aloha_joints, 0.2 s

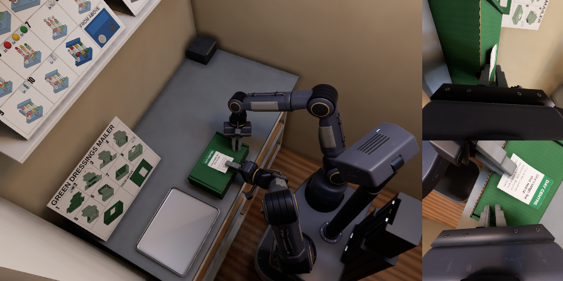R joints -22 28 -13 86 10 75 65, 460 -88 87, -14 37 -92, 84 54 9, 12. L joints -55 32 -5 132 -120 65 56, 444 0 91, 97 -2 -26, 26 1 97, 13. Torso joints 339. Base. Camera 101 475 1364, 32 -37 -87, -85 -52 -9
[-0.955, 0.554, -0.080, 2.300, -2.091, 1.128, 0.986, 0.12, -0.385, 0.482, -0.229, 1.496, 0.172, 1.310, 1.126, 0.11, 0.339, 0.000, 0.000, 0.000]

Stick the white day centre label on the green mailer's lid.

[-0.975, 0.544, -0.067, 2.320, -2.063, 1.144, 0.985, 0.12, -0.383, 0.488, -0.230, 1.511, 0.170, 1.288, 1.120, 0.10, 0.338, 0.000, 0.000, 0.000]
